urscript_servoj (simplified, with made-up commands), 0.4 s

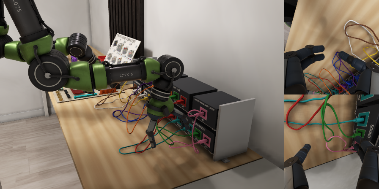R joints 13 9 85 -5 -113 -14, 521 -318 866, 34 0 -94, 94 1 34, 114, tips 0 -65 145, 12 66 146, -12 66 146. L joints -31 -16 115 -34 -77 -118, 383 110 896, 2 -2 -100, 87 49 0, 32, tips 0 25 130, 12 -24 131, -12 -24 131. Torso joints 736. Base. Camera 113 -978 1305, 39 85 -36, 91 -42 0
right: servoj([0.2226, 0.1573, 1.4855, -0.0853, -1.9800, -0.2505])
right: rq_move(25)
right: set_thumb([0.000, -0.065, 0.145])
right: set_index([0.012, 0.066, 0.146])
right: set_middle([-0.012, 0.066, 0.146])
left: servoj([-0.5347, -0.2873, 2.0003, -0.5985, -1.3374, -2.0526])
left: rq_move(190)
left: set_thumb([0.000, 0.025, 0.130])
left: set_index([0.012, -0.024, 0.131])
left: set_middle([-0.012, -0.024, 0.131])
set_torso([0.736])
set_base([0.000, 0.000, 0.0000])

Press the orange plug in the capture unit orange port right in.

right: servoj([0.2229, 0.1401, 1.5175, -0.0854, -1.9734, -0.2505])
right: rq_move(27)
right: set_index([0.012, 0.064, 0.146])
right: set_middle([-0.012, 0.065, 0.146])
left: servoj([-0.5355, -0.2694, 1.9919, -0.6018, -1.3534, -2.0465])
left: rq_move(194)
left: set_thumb([0.000, 0.024, 0.129])
left: set_index([0.012, -0.023, 0.131])
left: set_middle([-0.012, -0.023, 0.130])
set_base([0.000, 0.000, 0.0001])
